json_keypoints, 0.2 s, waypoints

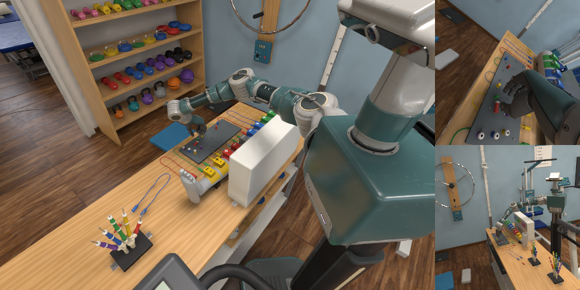R 403 -622 842, 0 0 -100, -76 -65 0, 22, tips 15 29 124, 21 65 125, 4 65 125, -13 66 122, -28 68 110. Base. Camera 340 265 1577, -4 -73 -68, -100 6 -1
{"arm": {"points": [403.3, -621.6, 962.2, 418.9, -608.2, 842.1, 387.3, -635.3, 842.2], "thumb": [14.7, 28.6, 124.4], "index": [21.5, 65.4, 125.3], "middle": [3.9, 65.0, 125.5], "ring": [-12.7, 66.1, 121.8], "little": [-27.8, 68.1, 109.6]}, "base": [0.0, 0.0, 0.000]}

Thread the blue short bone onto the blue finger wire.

{"arm": {"points": [408.5, -609.9, 962.1, 421.6, -594.2, 842.0, 394.6, -625.8, 842.1], "thumb": [14.8, 28.7, 124.3], "index": [21.5, 65.5, 125.3], "middle": [3.9, 65.1, 125.5], "ring": [-12.7, 66.2, 121.7], "little": [-27.8, 68.3, 109.6]}, "base": [-0.2, -0.1, 0.000]}
